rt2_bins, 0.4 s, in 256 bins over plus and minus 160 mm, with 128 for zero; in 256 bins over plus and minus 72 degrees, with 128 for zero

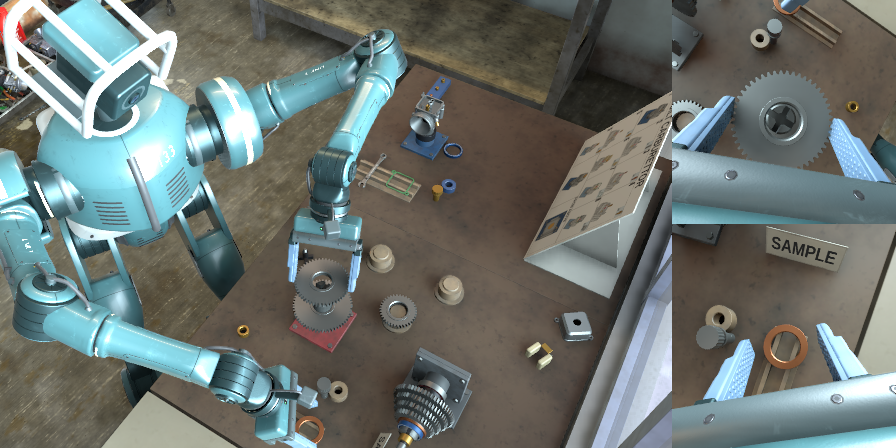R 618 86 53, 25 44 -86, 87 -50 0, 65. L 431 215 153, 38 -32 -87, -65 -76 0, 96. Base. Camera 1018 -89 1172, -53 30 -79, 49 87 0

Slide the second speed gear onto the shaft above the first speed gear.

0 128 128 128 128 128 128 105 129 128 124 128 128 128 54 128 128 128
